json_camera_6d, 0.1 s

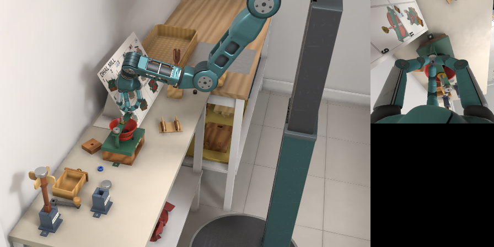R -223 -65 1894, -5 81 58, 36 55 -75, 15, tips 0 -16 152, 14 8 152, -13 8 152. Base. Camera 1229, 4 -81 -58
{"arm": {"position": [-0.223, -0.065, 1.894], "rotation": [0.933, -0.171, 0.317, 0.357, 0.555, -0.752], "gripper": 0.015, "thumb": [0.000, -0.016, 0.152], "index": [0.014, 0.008, 0.152], "middle": [-0.013, 0.008, 0.152]}, "base": [0.000, 0.000, 0.000]}

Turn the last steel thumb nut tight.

{"arm": {"position": [-0.224, -0.059, 1.898], "rotation": [0.980, 0.146, -0.132, -0.193, 0.570, -0.799], "gripper": 0.014, "thumb": [0.000, -0.016, 0.152], "index": [0.013, 0.008, 0.153], "middle": [-0.013, 0.008, 0.152]}, "base": [0.000, 0.000, 0.000]}
